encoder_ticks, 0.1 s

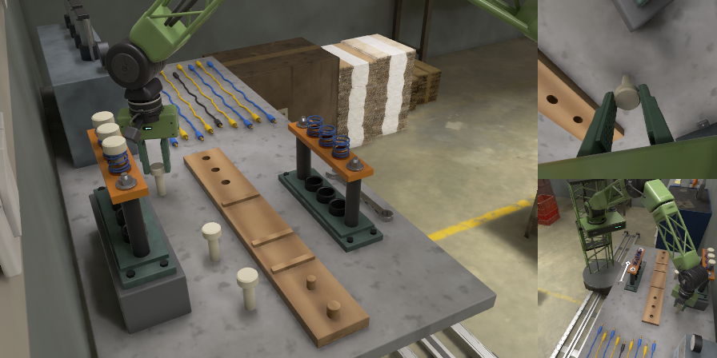R joints -7 56 75 0 48 71, 1029 110 57, 0 0 -100, 90 44 0, 31. Torso joints 688. Base. Camera 467 867 600, 32 -78 -53, -93 -36 -4
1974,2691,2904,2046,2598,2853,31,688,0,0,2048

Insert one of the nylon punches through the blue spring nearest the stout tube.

1974,2688,2903,2046,2601,2853,24,688,0,0,2048
